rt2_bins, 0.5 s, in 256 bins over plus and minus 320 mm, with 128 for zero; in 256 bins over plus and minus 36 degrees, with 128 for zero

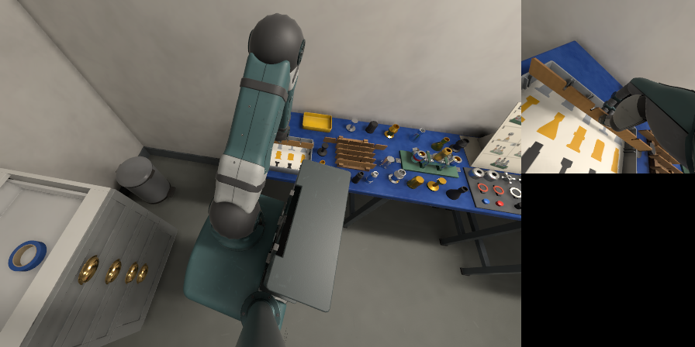R 65 -471 89, -5 -3 -100, 5 -100 3, 0, tips 14 40 124, 21 54 125, 5 56 125. Base. Head -71 62. Camera -39 112 856, 15 -44 -88, -95 -33 0

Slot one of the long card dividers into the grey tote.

0 128 128 123 128 128 128 255 128 128 128 128 128 128 128 128 128 128 128 128 128 128
